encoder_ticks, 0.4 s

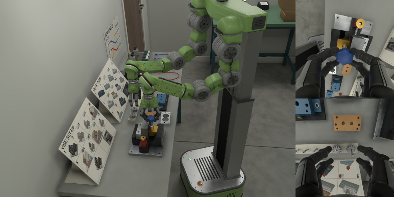R joints -15 2 57 46 131 132 77, 542 -75 136, 1 0 -100, 35 94 0, 64, tips 19 -40 147, 18 40 147, -18 40 147, -18 -40 147. L joints -3 -11 64 66 75 -165 -113, 489 178 188, 0 0 -100, 98 -20 0, 27, tips 19 22 146, 18 -22 146, -18 -21 146, -18 22 146. Torso joints 830. Base. Camera 666 1356 1196, -11 -80 -59, -98 19 -7
1879,2076,2694,2571,3544,3554,2919,64,19,-40,147,18,40,147,-18,40,147,-18,-40,147,2016,1918,2776,2796,2906,170,759,27,19,22,146,18,-22,146,-18,-21,146,-18,22,146,830,0,0,2048

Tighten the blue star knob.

1879,2076,2694,2571,3544,3554,2919,64,19,-40,147,18,40,147,-18,41,147,-18,-40,147,2016,1918,2778,2792,2906,168,260,12,18,9,141,18,-3,139,-18,-3,139,-18,3,139,830,0,0,2048
